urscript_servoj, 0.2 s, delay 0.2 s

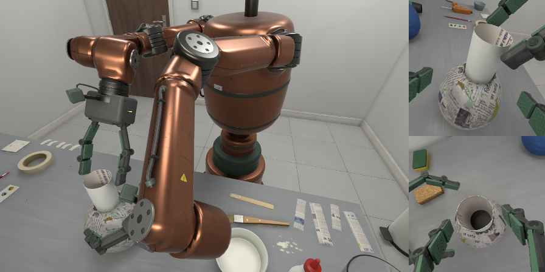R joints 101 -1 -55 35 -113 67 14, 701 310 236, 41 35 -84, 66 -75 0, 88. L joints 101 25 133 62 -62 -107 55, 694 370 167, 39 -78 -50, -89 -45 0, 138. Torso joints 335. Camera 669 713 590, -42 -69 -59, -86 51 1
servoj([1.7559, -0.0139, -0.9610, 0.6173, -1.9650, 1.1778, 0.2480]) # right
rq_move(92) # right
servoj([1.7657, 0.4329, 2.3254, 1.0800, -1.0737, -1.8654, 0.9513]) # left
rq_move(0) # left
set_torso([0.335])

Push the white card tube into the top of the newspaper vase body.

servoj([1.8210, 0.0605, -0.9364, 0.7165, -1.9216, 1.2865, 0.2921]) # right
servoj([1.7972, 0.5264, 2.2812, 1.0612, -1.1279, -1.9482, 0.9595]) # left
